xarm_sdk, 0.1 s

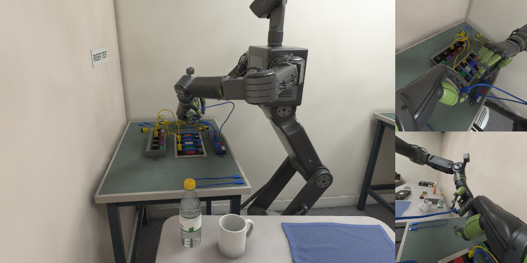R 359 29 220, -7 68 -73, 57 62 53, 16, tips 15 25 124, 15 69 125, 6 44 74, -10 40 66, -22 39 59. L 385 104 215, -65 -39 -65, -73 57 38, 12, tips 14 -31 125, 24 -57 126, 7 -59 125, -10 -43 56, -22 -42 51. Base. Camera 500 1186 553, -10 -93 -35, -99 11 -1
right.set_servo_cartesian([358.6, 29.0, 220.2, 143.9, -26.0, 155.1])
right.set_gripper_position(144)
right.move_thumb(15.4, 24.8, 124.2)
right.move_index(15.1, 68.6, 125.2)
right.move_middle(6.1, 43.6, 74.0)
right.move_ring(-10.0, 40.2, 66.1)
right.move_little(-21.7, 39.1, 59.2)
left.set_servo_cartesian([384.9, 104.0, 214.8, 149.8, -41.0, -107.0])
left.set_gripper_position(108)
left.move_thumb(14.1, -31.1, 124.7)
left.move_index(24.1, -57.3, 125.6)
left.move_middle(6.7, -59.1, 124.7)
left.move_ring(-10.2, -42.8, 55.9)
left.move_little(-22.0, -42.2, 50.6)
base.move(0.0, 0.0, 0.0)

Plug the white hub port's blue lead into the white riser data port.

right.set_servo_cartesian([372.9, 41.7, 221.4, 136.6, -26.0, 148.8])
right.move_thumb(15.5, 24.3, 124.2)
right.move_index(15.0, 68.1, 125.1)
right.move_middle(6.3, 43.9, 73.9)
right.move_ring(-10.0, 40.2, 66.0)
right.move_little(-21.5, 39.0, 59.2)
left.set_servo_cartesian([383.8, 104.5, 199.7, 149.8, -41.5, -106.6])
left.set_gripper_position(0)
left.move_thumb(16.3, -46.3, 120.6)
left.move_index(22.0, -48.5, 122.4)
left.move_middle(5.7, -53.4, 122.7)
left.move_ring(-10.6, -42.3, 55.8)
left.move_little(-21.7, -42.2, 50.5)
base.move(-0.1, 0.0, 0.0)
